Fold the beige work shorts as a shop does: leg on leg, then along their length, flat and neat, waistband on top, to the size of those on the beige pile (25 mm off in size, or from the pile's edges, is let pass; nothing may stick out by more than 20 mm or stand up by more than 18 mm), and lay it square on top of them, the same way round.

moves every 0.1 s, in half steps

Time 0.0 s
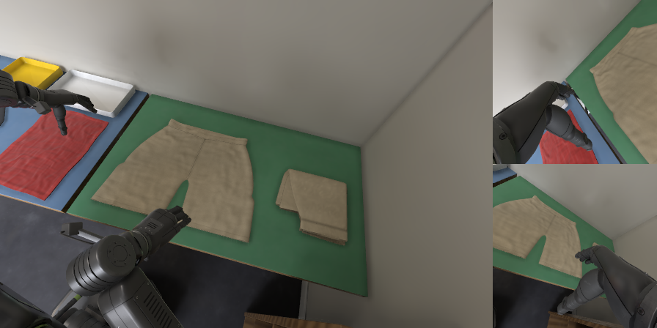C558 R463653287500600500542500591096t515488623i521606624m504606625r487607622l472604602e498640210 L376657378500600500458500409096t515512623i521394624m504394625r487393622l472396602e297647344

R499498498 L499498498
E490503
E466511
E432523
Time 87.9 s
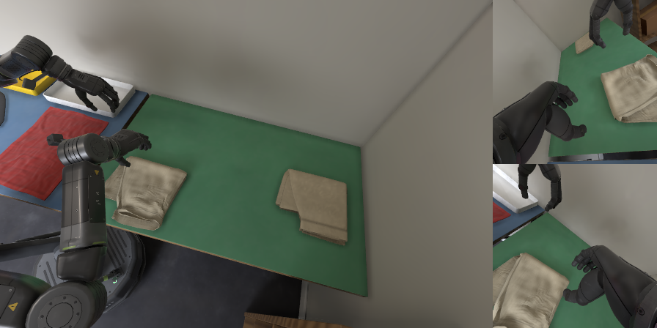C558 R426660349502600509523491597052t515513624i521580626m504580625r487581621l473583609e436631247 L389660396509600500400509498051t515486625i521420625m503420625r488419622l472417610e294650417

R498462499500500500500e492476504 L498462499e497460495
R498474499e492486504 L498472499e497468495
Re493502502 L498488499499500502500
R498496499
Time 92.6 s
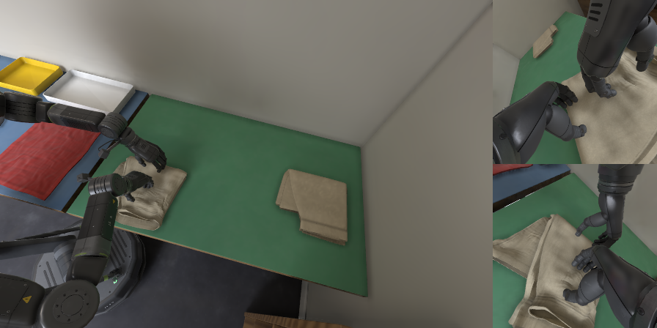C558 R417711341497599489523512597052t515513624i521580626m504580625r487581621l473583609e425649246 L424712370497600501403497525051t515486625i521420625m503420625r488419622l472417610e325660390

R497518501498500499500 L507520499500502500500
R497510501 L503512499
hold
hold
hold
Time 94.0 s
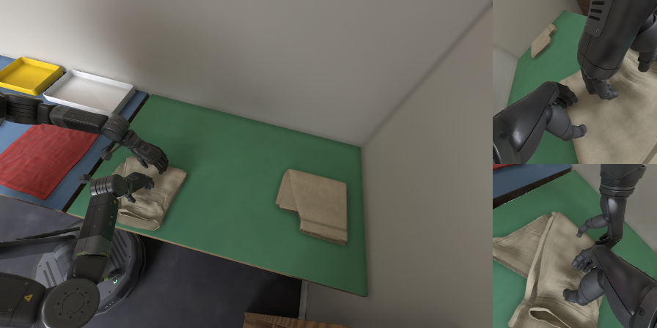C558 R417714341497599488523512597052t515513624i521580626m504580625r487581621l473583609e424650247 L425715370497600501404497526051t515486625i521420625m503420625r488419622l472417610e326661388

L498506499
L498506499
L498506499
L496504500
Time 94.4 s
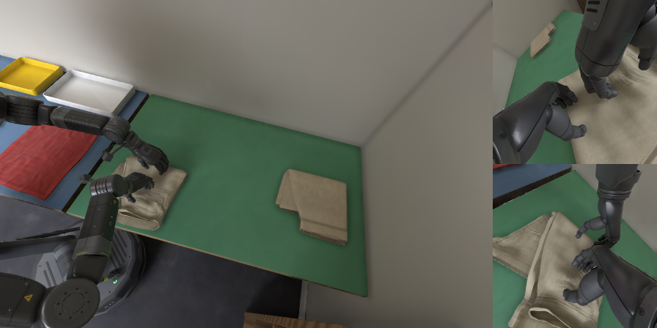C558 R417714341497599488523512597052t515513624i521580626m504580625r487581621l473583609e424650247 L425717370497600501403497526051t515486625i521420625m503420625r488419622l472417610e327661388

L496506500
L497506501
L498506499
L498506499
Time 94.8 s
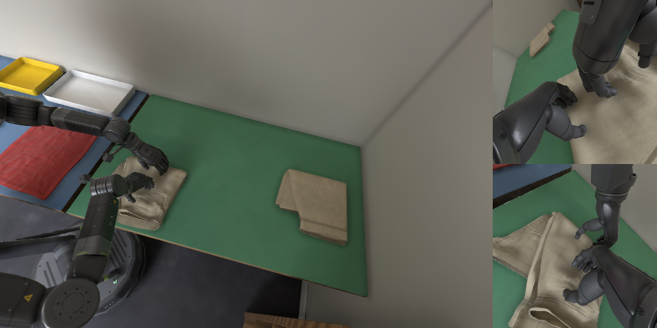C558 R417714341497599488523512597052t515513624i521580626m504580625r487581621l473583609e424650247 L425719370497600501404497526051t515486625i521420625m503420625r488419622l472417610e327661387

L496506498
Lt501501500m501499500
L496504500
Lr500499500
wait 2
L496504500i500499500
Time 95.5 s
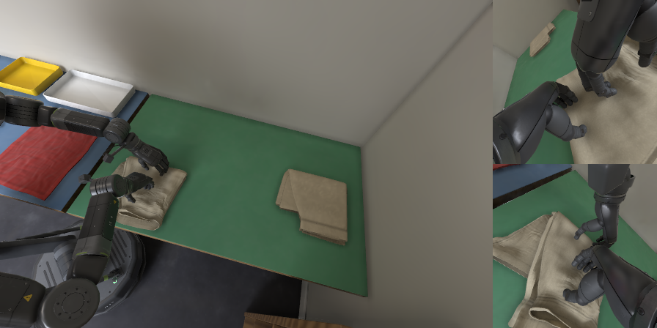C558 R417714341497599488523512597052t515513624i521580626m504580625r487581621l473583609e424650247 L425719370498600501403497526051t515486625i521420625m504420625r488419621l472417610e326662387

R498504499
R500512500 L496506500t501501500
R498514499 Lm500499501
R498510499
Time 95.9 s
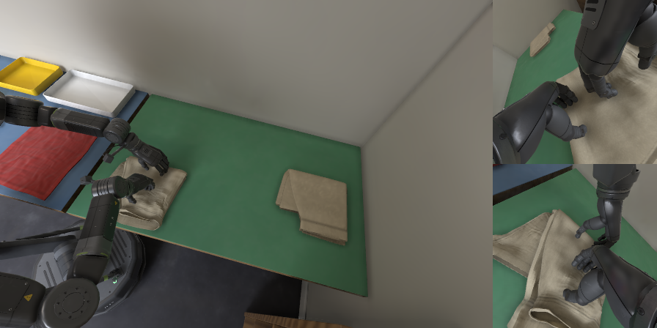C558 R417716341497599488523512597052t515513624i521580626m504580625r487581621l473583609e424651247 L425719370498600501403498526051t515487624i521420625m504420625r488419621l472417610e326662387

R497506501
Lr499499500
R498500499
R499500497
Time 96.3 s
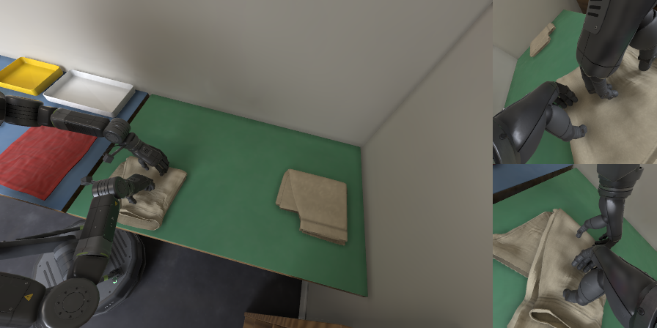C558 R417717341497599488523512597052t515513624i521580626m504580625r487581621l473583609e423651247 L425719370498600501404498526051t515487624i521420625m504420625r487419621l472417610e326662387

R497502492 Lm500498501
R494502484 Li500499501r500499501
R493500477
R493500477i499500500 Lt500501499m500498500
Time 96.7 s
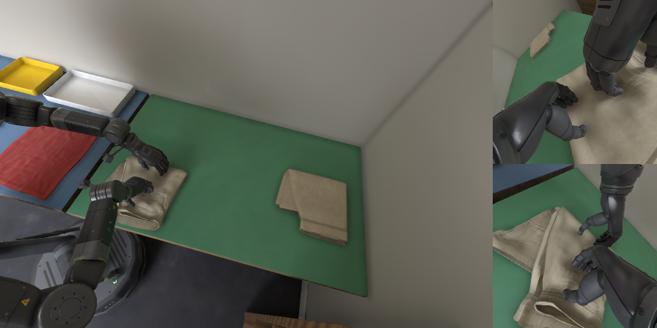C558 R416718338497599488523512597052t515513624i521581626m504580625r487581621l473583609e423651244 L425719370498600501404498526051t515487624i521420626m504420626r487419622l472417610e326662387

R495500478 Lr500499500
R494498480
R495498478i500499500
R494498480m501500500 Lt500501501i500499500
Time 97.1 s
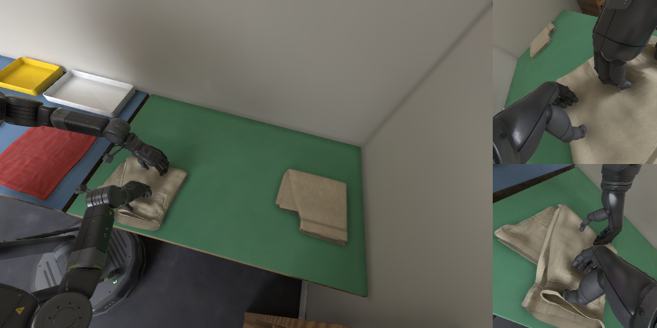C558 R415718334497599488523512597053t515513624i521581626m504580625r487581621l473583609e423650240 L425719370498600501403498526052t515487623i521420626m504420625r487419622l472417610e326662387

R494498480
R494500480i500498500 Li500498499
R494500480
R494498480
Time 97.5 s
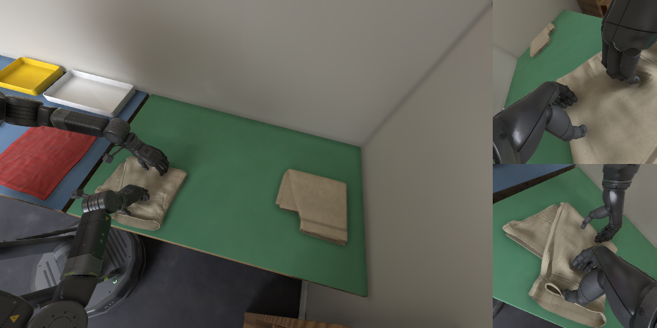C558 R414717330497599488523512597053t515513624i521582626m505581625r487581621l473583609e422649236 L425719370498600501403498526052t515487624i521420625m504420625r487419622l472417610e326662387

R495500478m499499500
R493502477i501495499 Lr500499500
R493502477t500505500i500497500r500497500l500496500
R494502475t501513499i500492500m500497500 Lt498501500
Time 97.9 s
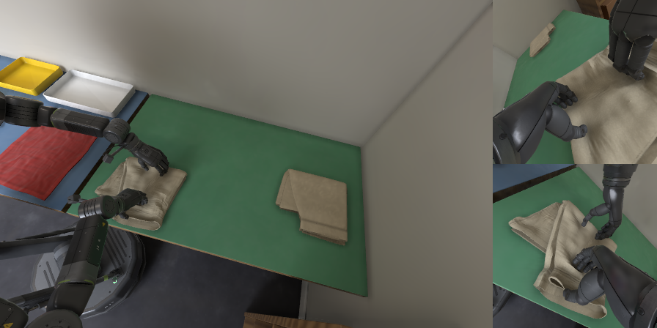C558 R414717326498599489523511597055t515514624i521587625m504580625r487580621l473582610e422648233 L425719370498600501404498526052t516487624i521419625m504420625r487419622l472417610e326662387

R491502476t501519497i500487500m500495499 Lm500498501
R490502474t501516497i500485499m500494499r500498500
R491502472t500506498i500485499r500497500l500497500 Lr500498500
R491504472t500497501i500486500r500496500l500496500 Lt497502500i500499501
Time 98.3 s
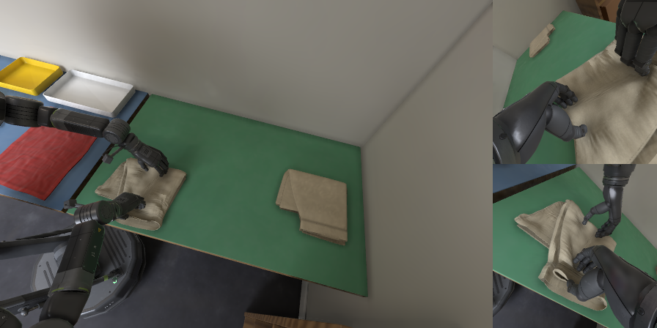C558 R413717322498599489523511597036t516532622i521590625m504576625r487577621l473579609e421646229 L425719369498600500404498527052t516486624i521420625m505419625r488420621l472417610e326662387

R490504474t499493502i500486500r500496500
R488502473t499483502i500487500m500505500r500505500l500505500
R489502471i501483500m500505501l500507500 Li499499500
R493498477t500489501i501493500 Lt498501500r499499500
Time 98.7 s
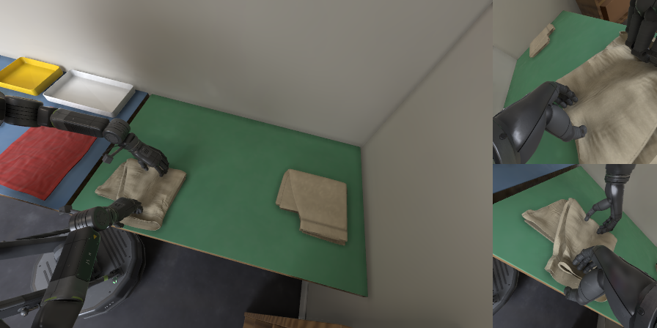C558 R412717317498599489523511597051t515516624i521585625m504580625r487580621l473582610e420644225 L425719369498600501404498527053t515487624i521419626m505419625r488419621l472417610e326662387

R493500477i500491499
R493502477i500488499
R494502475i500485499 Lm499499501
R492502474i500481499 Lt498500500
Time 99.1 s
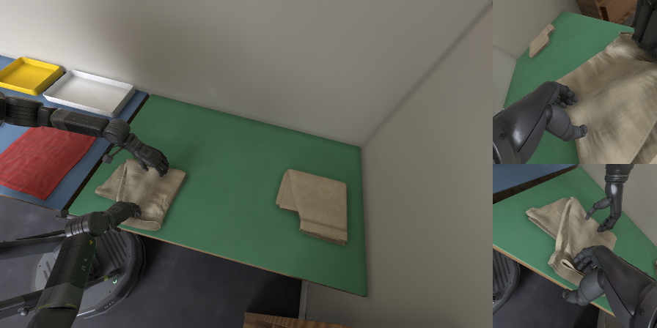C558 R411717313498599489523511597058t515513625i521591625m504580625r487580621l473583610e420643221 L425719369498600500404498527052t516487625i521420626m504419626r488419621l472417610e326662387

R491502472i500478499 Lm499499500r499499501
R490502474i499475499 L498506510t496501500
R492502479i499473498
Ri499472498 Lm498498501
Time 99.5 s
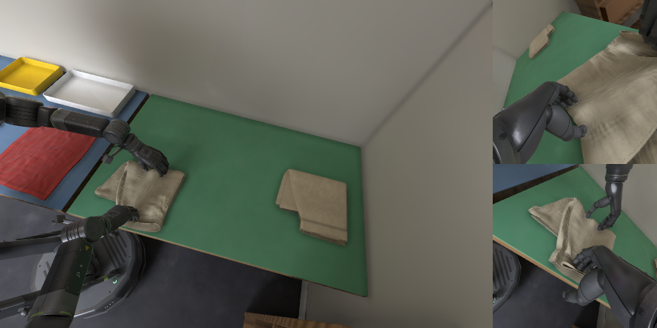C558 R410717310498599490523511597056t515513625i521588625m504580625r487580621l473583610e419641218 L425719368498600500404498527052t515487625i521420626m505420625r487419622l472417610e327662386

Ri500472497 Lt497501499
Ri500472496 Lr500499500
Ri500474495
Lt499499500r501501500
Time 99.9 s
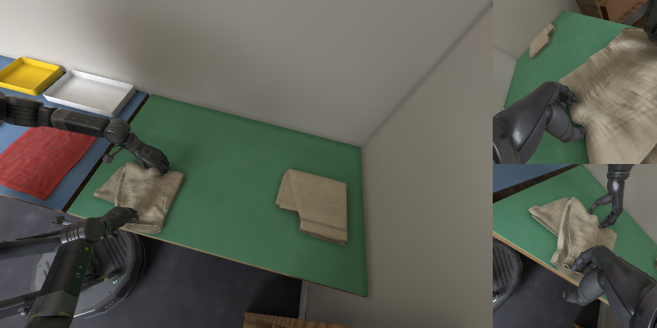C558 R410717309497599488523512597044t515513625i520564623m504580625r487581621l473583610e419640218 L425719369498600501404498527053t512488624i521419625m503419625r487418622l472417610e327662387

Ri501509502 Lt501499500
Ri501518504 Lt502499501
Ri501518504 L496506505t503499501i501500500
R500494504i500512501
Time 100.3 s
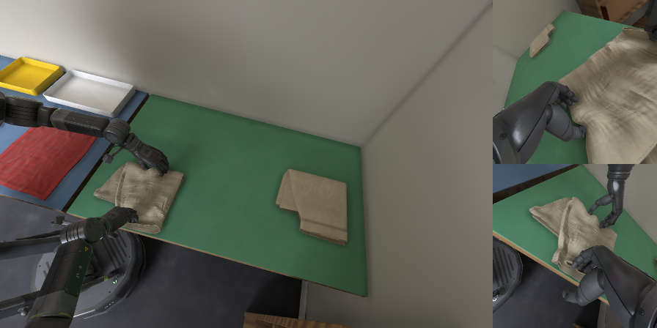C558 R410717309497599488523512597050t515513625i521577626m504580626r487581621l473583610e419640218 L425719369498600501404498526053t514487625i521419625m503419625r488419622l472417610e326662387

R499488508499498502500i500508501 Lm500499500
R500482511i500506500 L496508505t502499500
R501478512i500503500
R503474512498500499500i500499500
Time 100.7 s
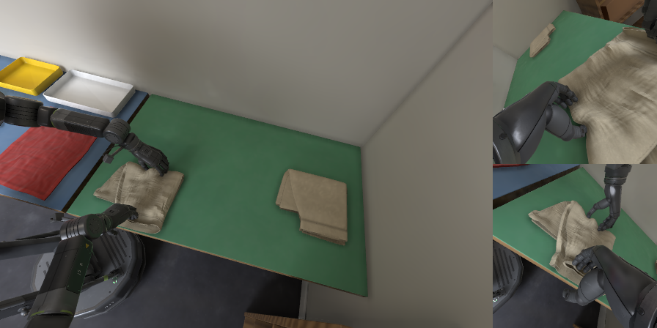C558 R410714311497599488522513597054t515513625i521583626m504580626r487581621l473583610e420640219 L425719369498600501404498526052t515487625i521419625m504419625r488419622l472417610e326662387

R505472513i500497500 Li500501500m500499501
R507474514
R508476512 Lt501499499
R509478510
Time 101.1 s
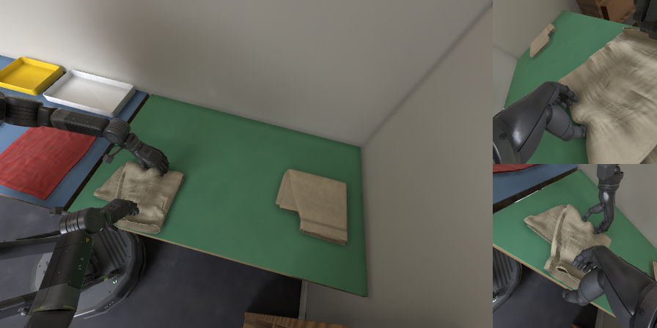C558 R412709313497599487522513597052t515513625i521581626m504580626r487581621l473583610e421639220 L425719370498600501404498526052t515487624i521419625m504419625r488419622l472417610e326662387

R507482508
Lm500500501
Li500501500
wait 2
Lt500500501
hold
Li499501500
R499500502 Lm499499500
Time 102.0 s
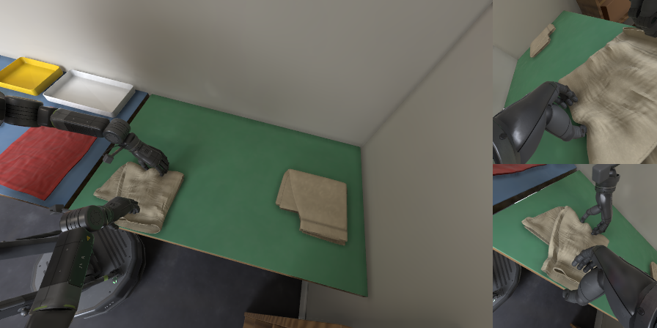C558 R412707313497599487522513597052t515513625i521580626m504580626r487581621l473583610e422638221 L425719370498600501404498526052t515487625i521420625m504420625r488419622l472417610e326662387

hold
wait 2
R506492505 L496494505
R516488509500498500500t500501500m500499500 L494482504502498505500i500502500
R525482513502496501500 L494468504502496505500m500500501
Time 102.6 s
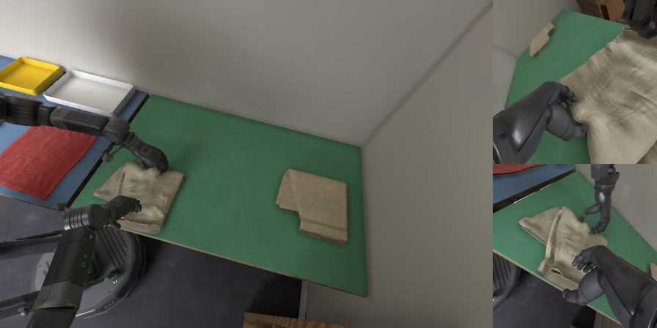C558 R414707314497599487521513597052t515513625i521580626m504580626r487581621l473583610e422638221 L424718370497600501403497526052t515486625i521420625m503419625r488419622l472417610e326661387

R528480515502494501500r500499500l500499500 L494456504501494503500i500501500
R535474516503494499500i500499500 L491448505500492500500i500499500m500501500
R538472519501494498500i500500499 L487448505500490500500m500501499r500501500l500501500
R541470521501492498500i500499500 L480446506500488500500
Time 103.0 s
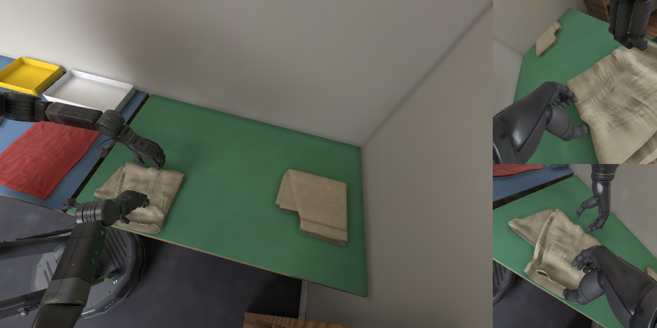C558 R422701318498599488517512598051t515514625i521580625m504579626r487580621l473582610e424635223 L423708371496600501402496520051t515486625i521420625m504420625r488420622l472418610e325660390

R545468522503492499500t500501500l500499500 L472446509499488502500t500499500i500501500
R545468522503492499500i500499500m500499500 L462448511499486502500t500494499i500503500m500502500
R543468521502492501500r500499500 L457450514500482500500t500498499i500501500r500501499l500501500
R543468521502492501500t500505500i500497500m500498500 L450456515500480500500t500494499i500503500
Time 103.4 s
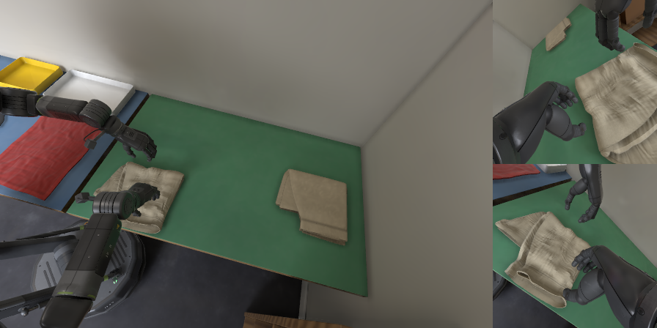C558 R432695323498599489511511599049t515515625i521579625m504579626r487579621l473581610e427633226 L415697373496600501400496508046t515483624i521422625m504422625r488421622l472419610e319660395

R542470519503494499500t500501500i500499500m500499500 L447462516500480500500t500502500i501500500r500501500
R536474518503494499500 L447468516500482500500
R530478516501494498500 L451472516502482501500i500499500
R526480511501496498500 L457480514499484502500t500501500
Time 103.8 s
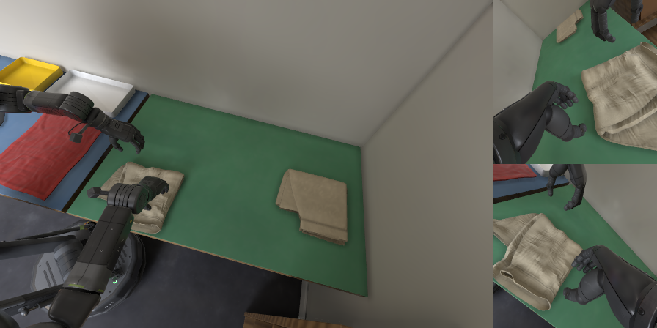C558 R440691326499600491506509599047t515516625i521578625m504578626r487579621l473581610e429632230 L405691376495600501400496495047t515484624i521422625m504422625r488421622l472419610e311661399

R518484508 L466484511500488500500
R508490506502498501500 L480490506500494500500
hold
hold
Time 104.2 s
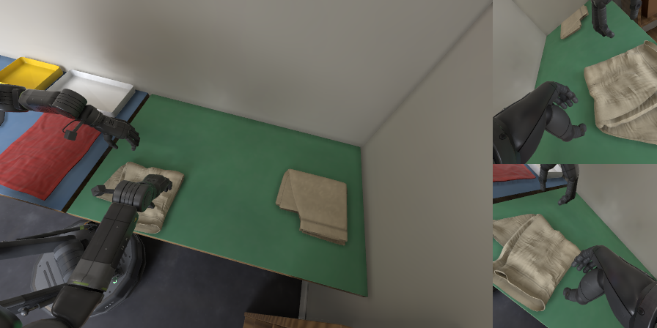C558 R442689327499600491505509599047t515516625i521578625m504578626r487579621l473581610e429632231 L402690377495600500401495491047t515484624i521422625m504422625r488421622l472419610e308661400

hold
hold
hold
R496496498
hold
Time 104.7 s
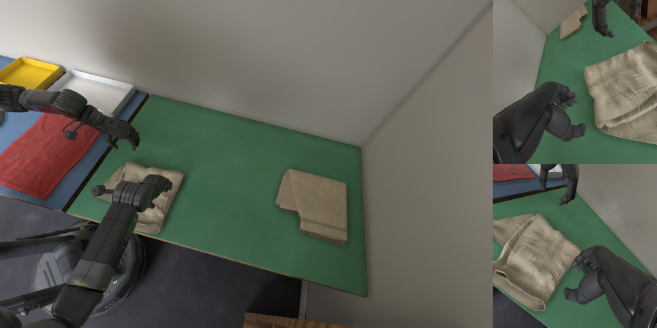C558 R442689327499600491505509599047t515516625i521578625m504578626r487579621l473581610e429632231 L402690377495600500401495491047t515484624i521422625m504422625r488421622l472419610e308661400

hold
hold
B499498501
B497492506
B493482512
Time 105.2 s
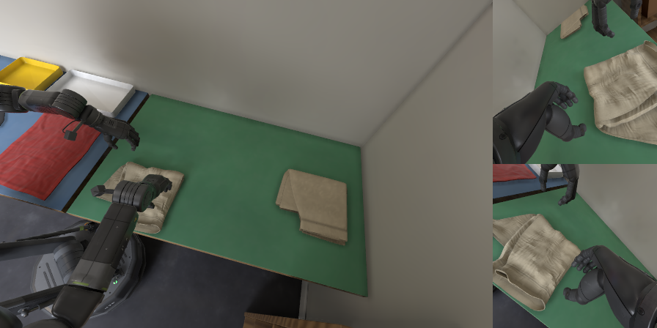C558 R442689327499600491504509600047t515516625i521578625m504578626r487579621l473581610e430632230 L402690377495600500401495490047t515484624i521422625m504422625r488421622l472419610e308661399

B489472519
B486464525
B483456531
B481450536
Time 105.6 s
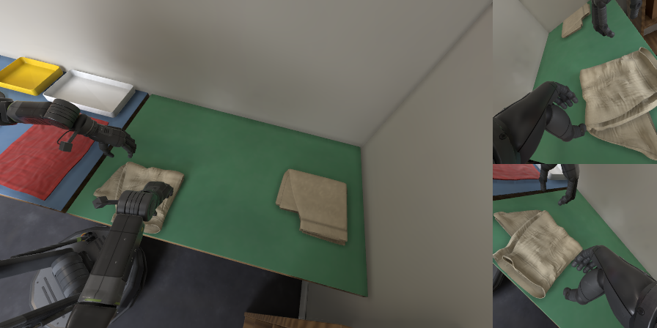C558 R445689320500600491497509600047t515516625i521578625m504578626r487579621l473581610e439632224 L401690366495600500402495483047t515484624i521422625m504422625r488421622l472419610e306661383

B479444539
B477440542
B477438543
B477437544
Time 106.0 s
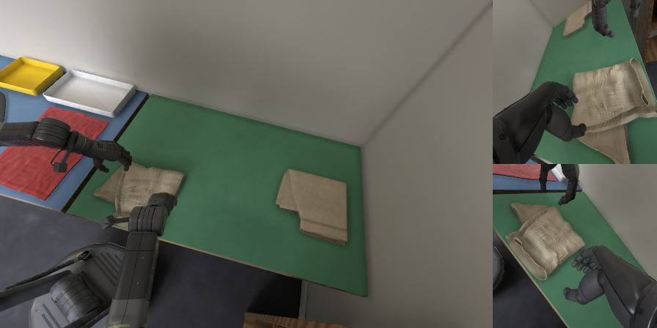C558 R451689310501600491484509598047t515516625i521578625m504578626r487579621l473581610e457632214 L402690351495600499405495470047t515484624i521422625m504422625r488421622l472419610e305661357

B477436545
B477439543
B478441541
B480446538
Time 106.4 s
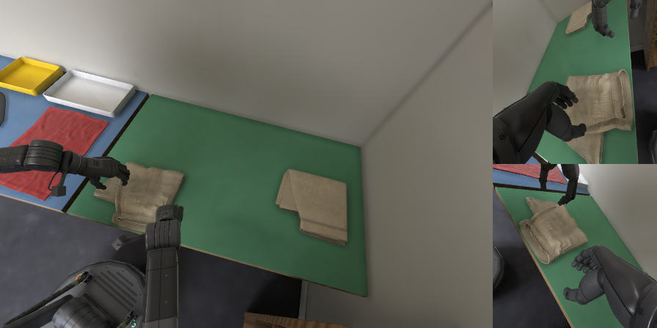C558 R459689300501600492472508596047t515516625i521578625m504578626r487579621l473581610e476632207 L405690335495600499409495459047t515484624i521422625m504422625r488421622l472419610e308661329

B482452534
B484460529
R494498503499500499500 B487467523
R496498501 B490476517
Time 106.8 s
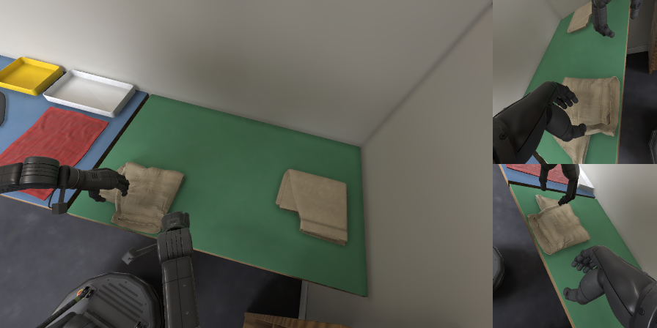C558 R464689296502600492466509593047t515516625i521578625m504578626r487579621l473581610e490632203 L408690326495600499412495452047t515484624i521422625m504422625r488421622l472419610e312661310

B494485511
hold
hold
hold
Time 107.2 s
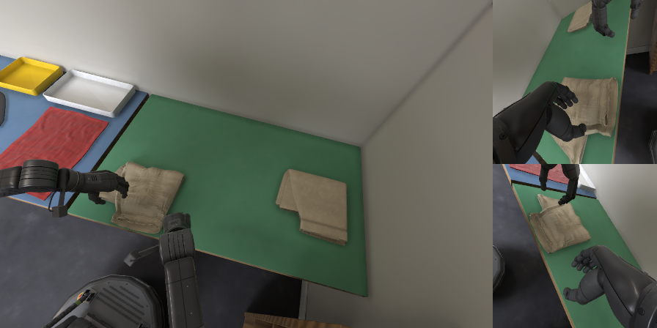C558 R465689295503600491464509593047t515516625i521578625m504578626r487579621l473581610e493632203 L408690325496600498413495451047t515484624i521422625m504422625r488421622l472419610e313661306

hold
hold
hold
hold
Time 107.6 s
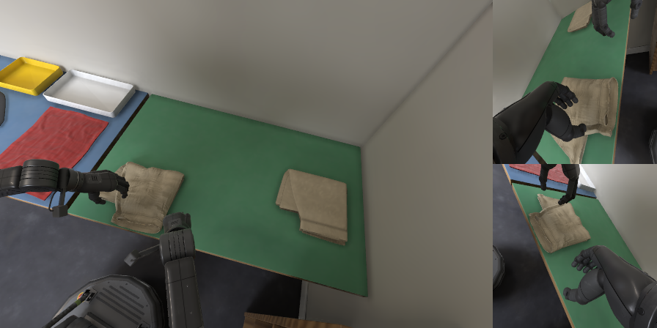C558 R465689295503600491464509593047t515516625i521578625m504578626r487579621l473581610e493632203 L408690325496600498413495451047t515484624i521422625m504422625r488421622l472419610e313661306

hold
hold
R489498502505504503500 L496500496503494495500
R480498504511508506500t500499500i500501500m500501500r500501500l500501500 L494500490506488489500t500501500i500499500m500499500r500499500l500499500
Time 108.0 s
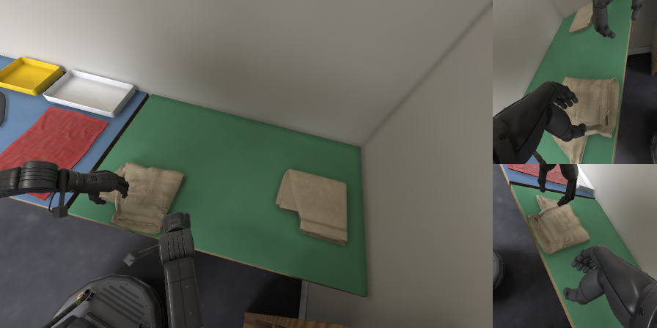C558 R464689295501600494465506594047t515516625i521578625m504578626r487579621l473581610e493632202 L408690324498600499414498448047t515484624i521422625m504422625r488421622l472419610e313661306

R471500504515510508500 L492500485509484486500
R466500506518512508500t500498500i500502500m500502500r500502500l500501500 L491500484510482484500t500502500i500498500m500498500r500498500l500498500
R461504508521514508500 L494502481512480481500
R460506509522516510500t500498500i500502500m500502500l500502500 L493506480514478480500t500503500i500498500m500498500r500498500l500498500
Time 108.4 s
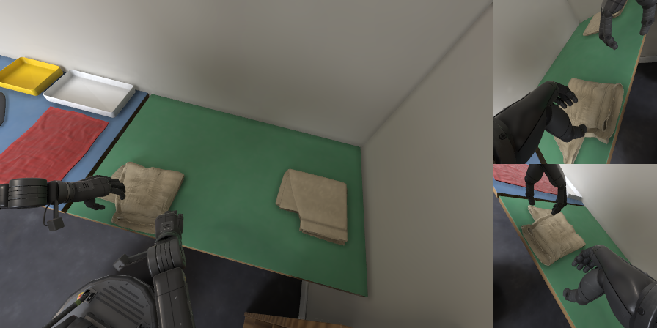C558 R457690297495600507474492596051t515514625i521580625m504580626r487581621l473582610e492634199 L407691321509599508422512438050t515486624i521420625m504420625r488419622l472417610e308666300

R457508512525516513500t500498500m500502500r500501500 L493508480513476478500
R454510511526516512500t500498500i500502500m500502500r500502500l500502500 L493510480514474477500t500503500i500498500m500498500r500498500l501498500
R451512511528516513500t500498500i500502500m500502500l500502500 L491512478516474475500i500498500
R451514511529516512500t500498500i500502500m500502500r500502500 L493514477516474475500i500497500m500498500r500498500l500498500
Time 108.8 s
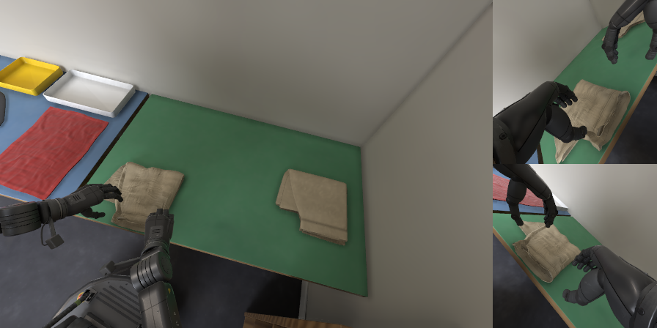C558 R448692301488596526486473595055t515512625i521582625m504582626r487582621l472585610e489641195 L407693317523595520438530428055t515489624i521418625m504418625r488418622l473415610e304674289

R453518510529516512500t500497500i500503500m500502500r500502500l500502500 L493518480516474475500t500502500m500497500r500498500
R454520511528516510500m500502500r501502500 L493520480516476475500i500498500r500498500l500498500
R460522512526514509500t500497500i500503500m500503500r501503500l500502500 L493522483515478478500t500503500i500498500m501497500r500497500l500498500
R464524511525514507500r500503500l500502500 L492522485515480478500i500498500e491520441
